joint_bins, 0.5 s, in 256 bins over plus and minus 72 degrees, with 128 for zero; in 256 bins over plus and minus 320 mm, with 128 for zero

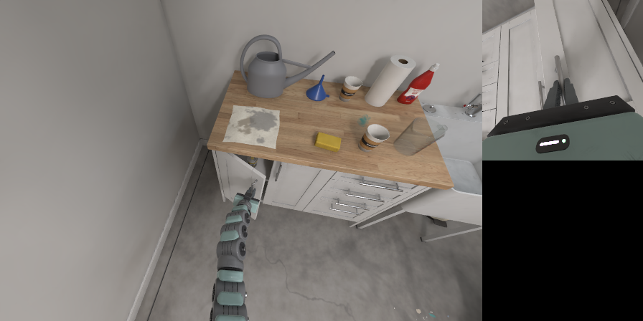R joints 4 1 -6 20 -39 -11 34, 686 -56 733, 75 -28 -60, 34 94 0, 12. Torso joints 351. Base. Head 0 58. Camera 289 0 1665, 53 0 -85, 0 -100 0

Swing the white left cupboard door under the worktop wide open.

116 124 113 130 79 125 156 0 128 128 128 128 128 128
